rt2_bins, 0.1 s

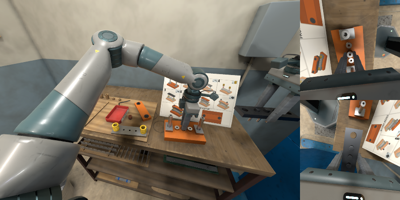R 590 -281 197, 0 0 -100, 97 25 0, 56. L 544 1 58, 0 0 -100, -97 -26 0, 23. Base. Head 22 33. Camera 140 33 463, 77 31 -55, 37 -93 0

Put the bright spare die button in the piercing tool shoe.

0 128 128 128 128 128 128 164 128 128 128 128 128 128 255 128 128 128 128 128
